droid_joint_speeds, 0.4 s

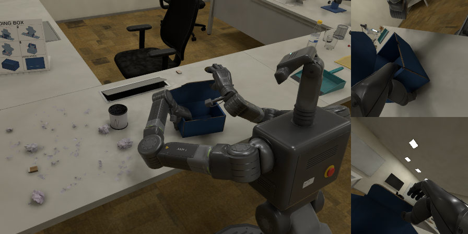R joints 64 2 -62 117 -45 -103 50, 532 -4 280, 84 -21 -50, 49 -12 87, 47, tips 15 16 125, 21 78 125, 4 78 125, -12 78 122, -27 81 109. L joints 75 32 -64 76 99 -74 -70, 561 107 18, 13 -4 -99, 21 98 -1, 29, tips 15 -25 124, 21 -69 125, 4 -69 126, -13 -69 121, -28 -71 109. Torso joints 179. Base. Camera -370 760 963, 66 -43 -61, -51 -86 6

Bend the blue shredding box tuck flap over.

[0.00, -0.02, 0.01, 0.01, 0.01, -0.03, -0.02, 0.54, 0.000, 0.008, -0.001, -0.002, -0.005, -0.002, 0.000, -0.005, -0.001, 0.000, -0.005, 0.000, 0.000, -0.007, 0.000, 0.00, 0.00, 0.00, 0.00, 0.00, 0.00, 0.00, 0.62, 0.000, 0.000, 0.000, 0.000, 0.000, 0.000, 0.000, 0.000, 0.000, 0.000, 0.000, 0.000, 0.000, 0.000, 0.000, 0.000, 0.000, 0.000, 0.000]
